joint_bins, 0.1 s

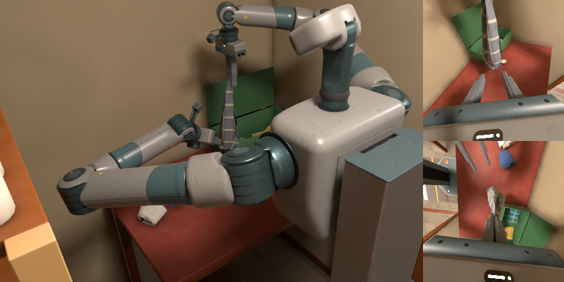R joints 110 27 -90 87 -74 102 -27, 634 -137 454, 0 -4 -100, 100 -3 0, 2. L joints 74 46 -80 131 -126 50 34, 563 25 293, 42 -67 -62, -85 -53 0, 50. Torso joints 793. Base. Camera -446 639 980, 74 -45 -50, -56 -83 -7

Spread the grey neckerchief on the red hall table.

128 128 128 128 128 128 128 6 128 128 128 128 128 128 128 100 128 128 128 128
